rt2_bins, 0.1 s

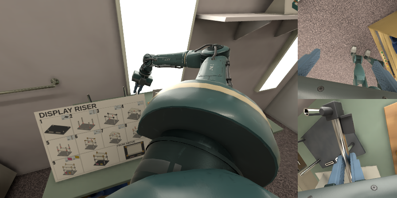R 393 -576 163, 34 19 -92, -80 -46 -39, 13. L 415 339 300, 0 0 -100, 0 -100 0, 110. Base. Head -64 38. Camera 67 -77 572, 34 -71 -62, -90 -44 0

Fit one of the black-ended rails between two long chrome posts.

0 144 126 133 128 128 101 254 128 128 128 128 128 128 0 128 128 128 128 128
